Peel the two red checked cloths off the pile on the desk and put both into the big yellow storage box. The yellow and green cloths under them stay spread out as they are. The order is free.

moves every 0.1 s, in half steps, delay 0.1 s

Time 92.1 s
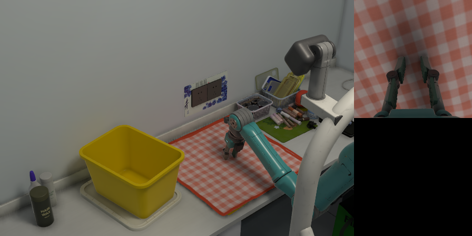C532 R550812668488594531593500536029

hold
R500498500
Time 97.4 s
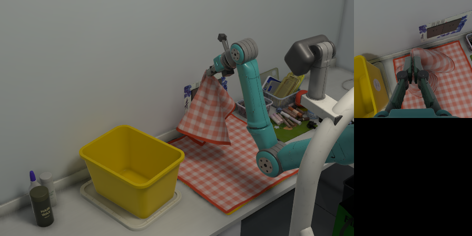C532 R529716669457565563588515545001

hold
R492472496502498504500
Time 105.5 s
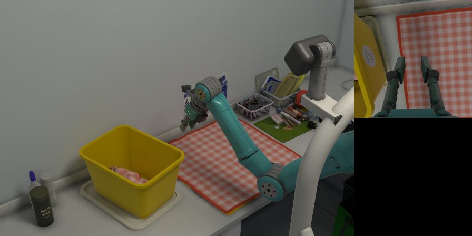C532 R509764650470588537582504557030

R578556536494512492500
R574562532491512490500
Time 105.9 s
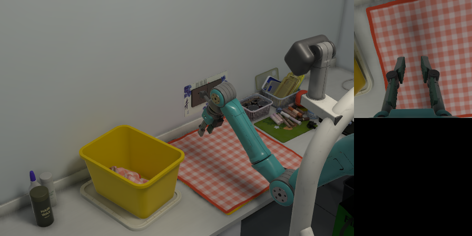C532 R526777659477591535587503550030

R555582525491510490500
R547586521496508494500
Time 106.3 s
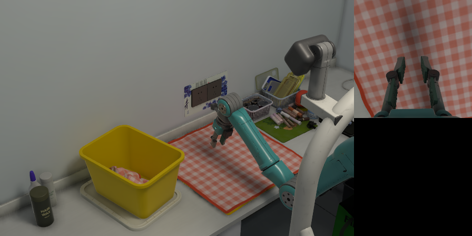C532 R538795665486594530590500543030

R518560507500504500500
R510542503
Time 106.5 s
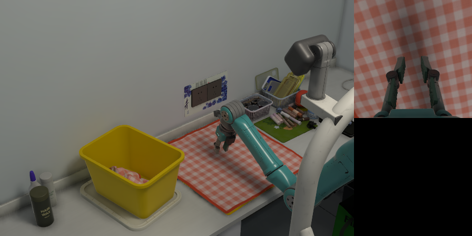C532 R541802666486594530591500542030

R504522500
R502506498
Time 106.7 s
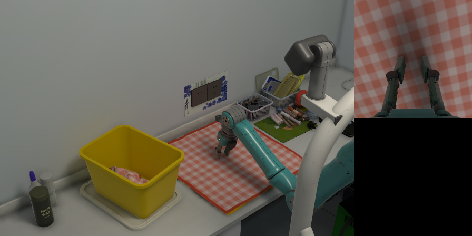C532 R542808667487594530591500540030

hold
hold
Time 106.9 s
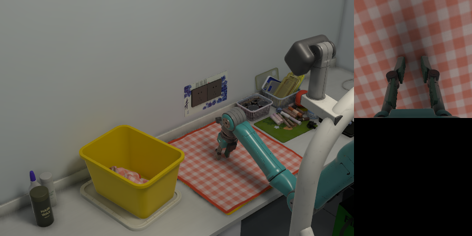C532 R543811667487594530591500540030

hold
hold
R500498498
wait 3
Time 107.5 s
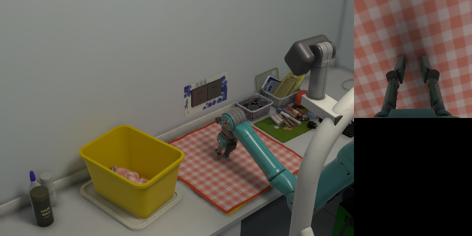C532 R542811667487594530591500540030

R502500500
R502504500
R500508498
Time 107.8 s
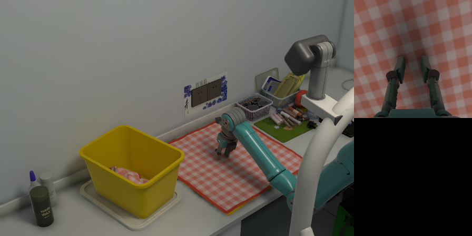C532 R542811667487594530591500540030

R500510498
R502510498
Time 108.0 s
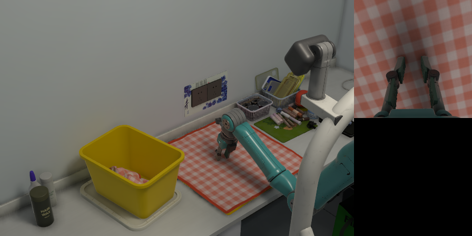C532 R542812667487594530591500540030

R502498498
hold
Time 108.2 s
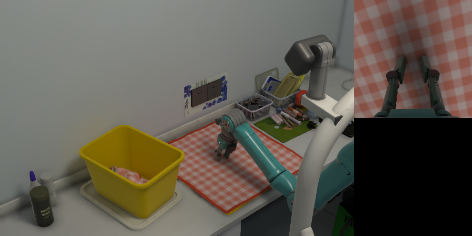C532 R542812667487594531591500540030

hold
hold
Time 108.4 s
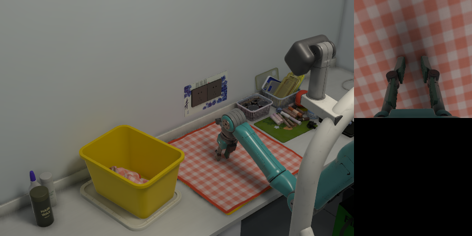C532 R542812667487594530591500540030

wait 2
R502498498500500500492
R502498498500502500490
R500500500500500500490
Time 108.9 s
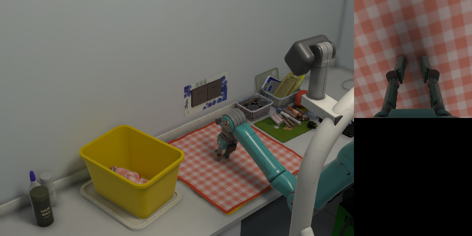C532 R542812667487594530591500540030

R500500500500500500490
R502500500500500500490
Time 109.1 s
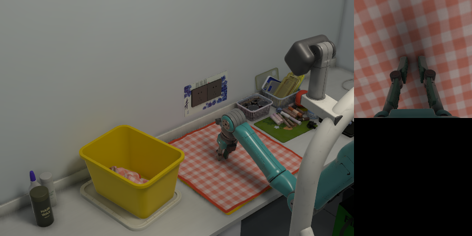C532 R542812667487594530592500540018

R502500498502500500491
R500498498502500500495
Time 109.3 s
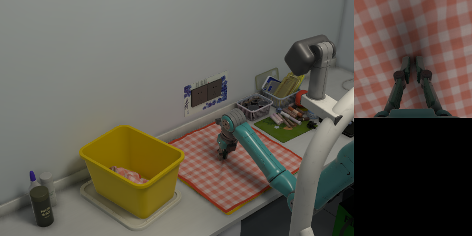C532 R542812667487594530592500540006

R500498498
hold
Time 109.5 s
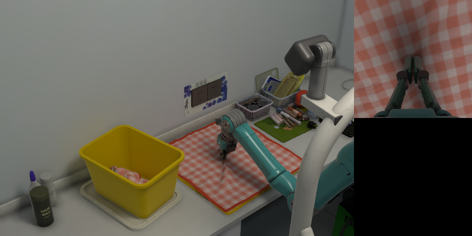C532 R542812667487594531592500540002

hold
R502484500
R502468500
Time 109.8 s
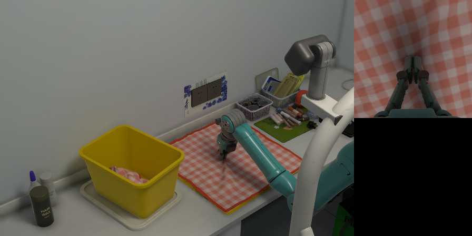C532 R542812667487594531592499540002

R500448500500500502500
R498430500502500502495
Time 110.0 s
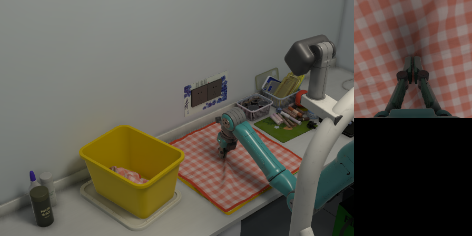C532 R542809667487594531592499540002

R494410500504500504500
R490396501506500506500
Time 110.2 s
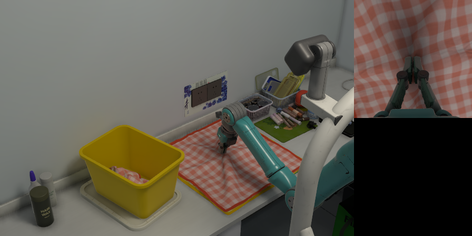C532 R542802667486594532592500540002

R488394501508500508500
R486394501513500509500
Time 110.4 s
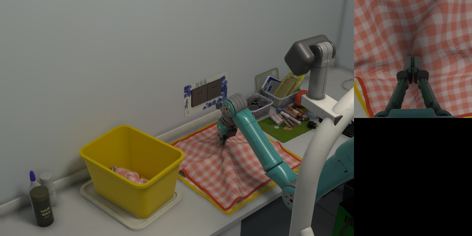C532 R541791667484593534592501540002

R482394501515498511500
R480394501515498513500
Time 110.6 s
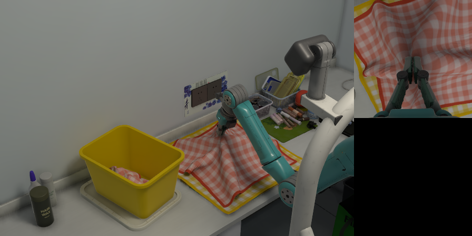C532 R539779667481590538592503540001

R480394501517498515500
R478394501517498515500
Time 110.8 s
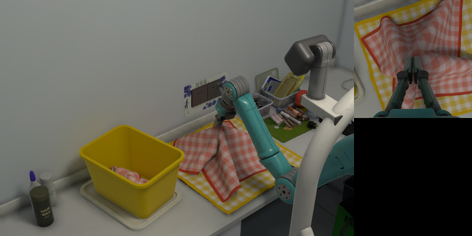C532 R537770667477588542591504541001

R474396501515498513500
R472396500515498513500
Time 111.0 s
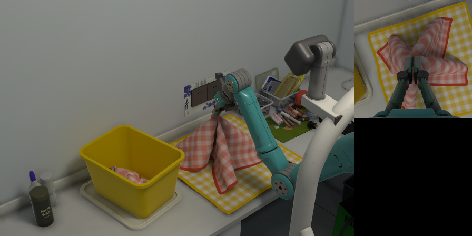C532 R534756668471583548590507542001

R472396498515498513500
R470396498513496513500
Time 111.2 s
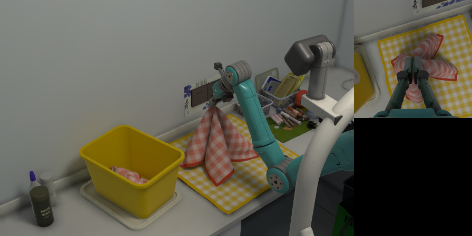C532 R531745668467578552590509543001

R468396496513496511500
R468400496513496511500
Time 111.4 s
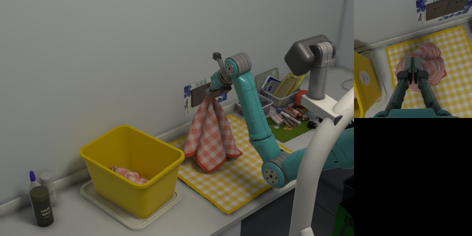C532 R528733668462574556589511545001

R472416496509496510500
R478436495506496508500
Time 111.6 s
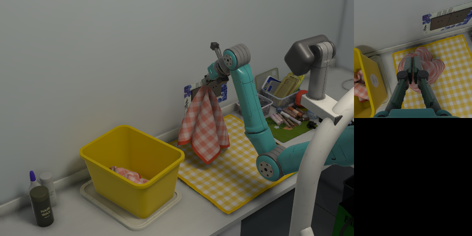C532 R524722667459570558587513547001

R488464495
R498486496502500502500
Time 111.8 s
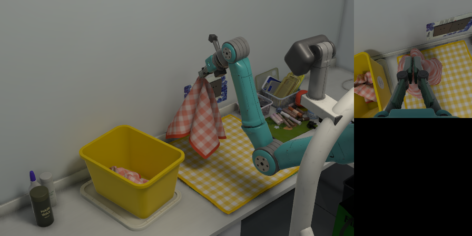C532 R521715667456567559586514548001

hold
hold
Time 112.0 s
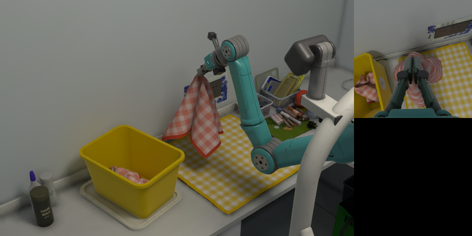C532 R520714667456567560586514548001

hold
hold
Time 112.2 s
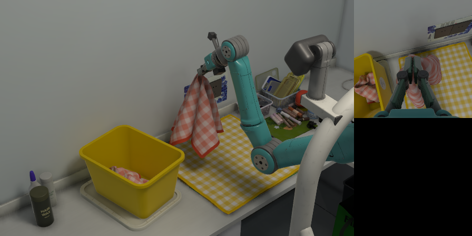C532 R520714667456567560586514548001

hold
R504498500
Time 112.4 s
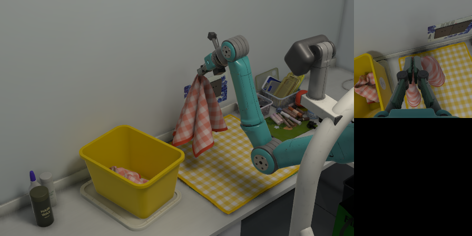C532 R520714667456567560586514548001

hold
hold
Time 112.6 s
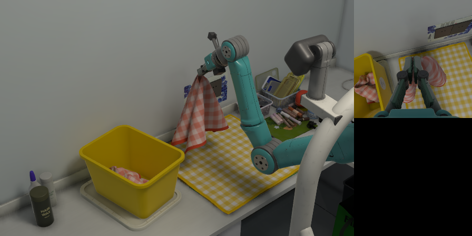C532 R521714667456567560586514548001

hold
hold
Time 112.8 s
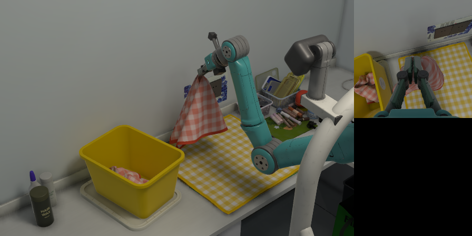C532 R521714667456567560586514548001

hold
hold
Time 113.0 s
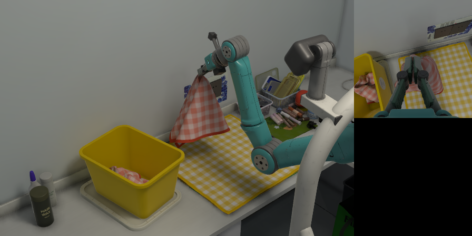C532 R521714667456567560586514548001

R492472494502498502500
R480444493504496506500
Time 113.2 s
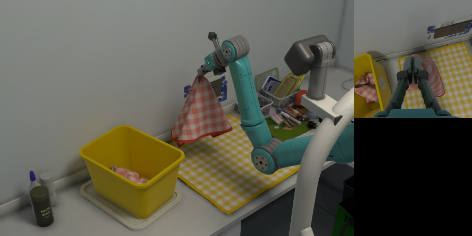C532 R521714667456567560586514548001

R467422490506496508500
R459410486506496508500
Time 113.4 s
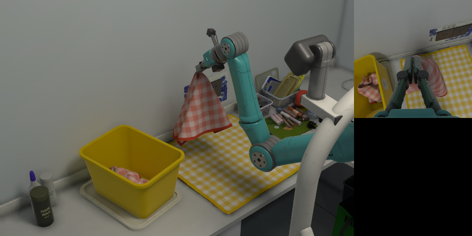C532 R518708666453565560585515550001

R455406480506494506500
R453406477506492506500
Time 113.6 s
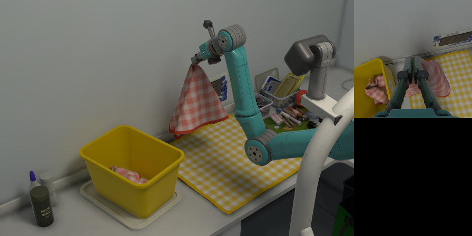C532 R513699665451562561584516551001

R450410473504492506500
R446414467502490506500
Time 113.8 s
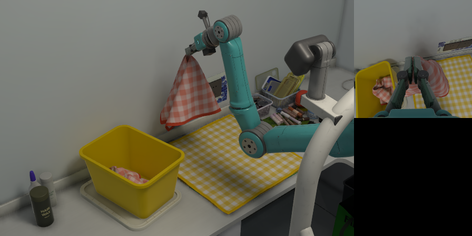C532 R508689663448560561583516554001

R442420459502490504500
R439428453502488502500
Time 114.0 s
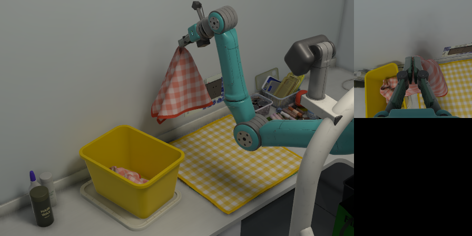C532 R502679659445559559580518557001

R437438445500488502500
R435448439500486500500
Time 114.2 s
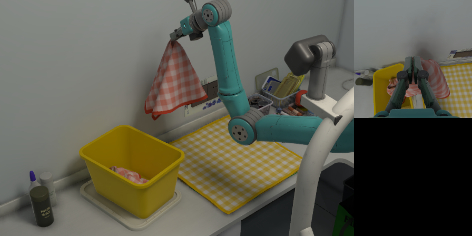C532 R496673655443558558579518559001

R432460432498486498500
R432472428498484496500
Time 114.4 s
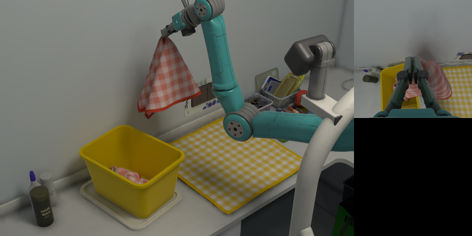C532 R487666648440559554575517564001

R432486424498484494500
R434502421496484494500
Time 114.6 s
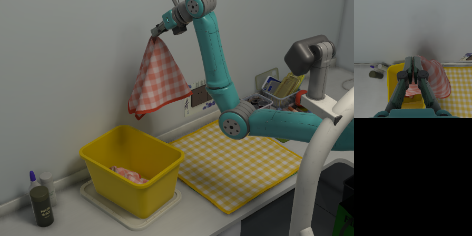C532 R479663640438560550571517568001

R438518421496484492500
R442534425495486490500
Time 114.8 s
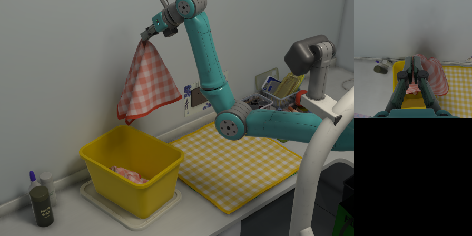C532 R473663633437562547569516571001

R448554433495488488500
R459570444495490486500
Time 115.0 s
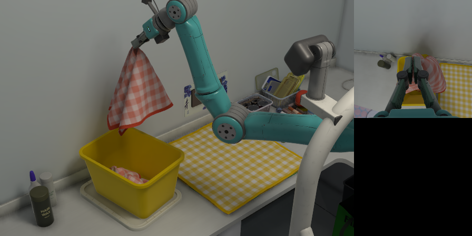C532 R464667623437566541564515575001

R470584458493492486500
R480592469493494488500
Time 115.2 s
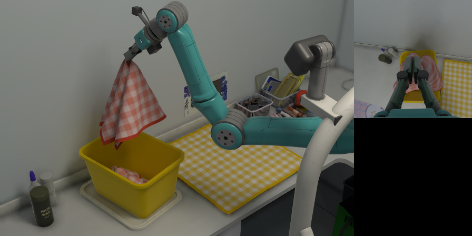C532 R460673618439569538563513577001

R491600482495496486500
R497600488495498486500
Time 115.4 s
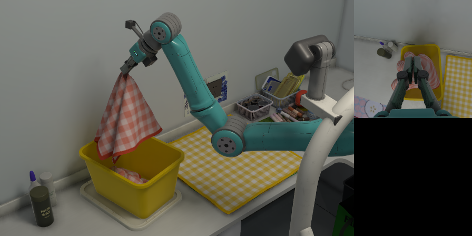C532 R456686613442574535561511578001

R502600492493498486500
R502600496493498484500
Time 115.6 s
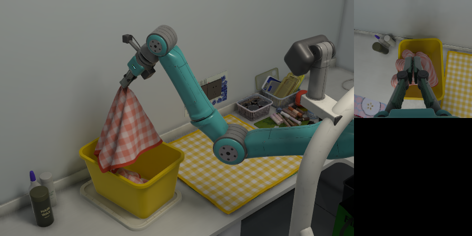C532 R455698612446578533561509579001

R504602500495500482500
R504602500495500482500
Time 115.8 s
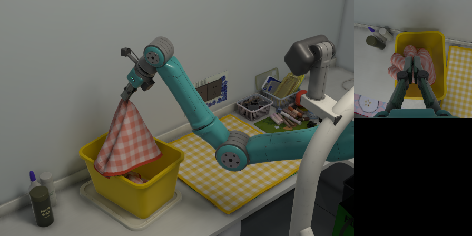C532 R455706611449580531561508579001

R502600500493500480500
R500600502491500478500
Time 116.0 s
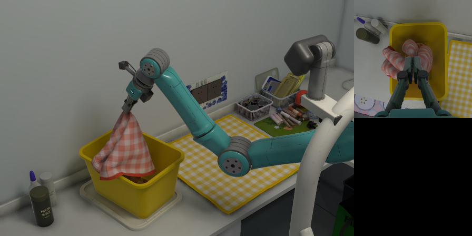C532 R455721611456585529562505579001

R498600504493500482500
R496602508495500486500
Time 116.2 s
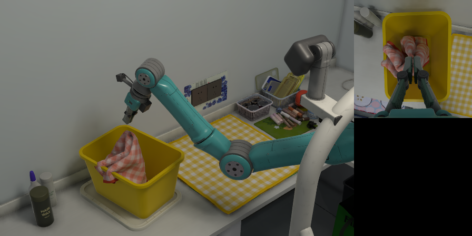C532 R455733612464590526562502578001

R493600510498502492500
R489598511
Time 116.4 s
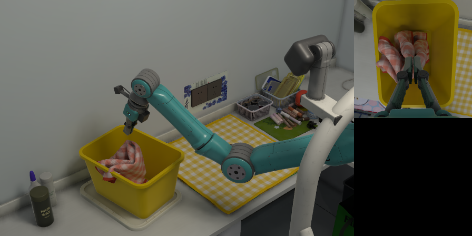C532 R454745613469592524562500578001

R485596513
R485596515
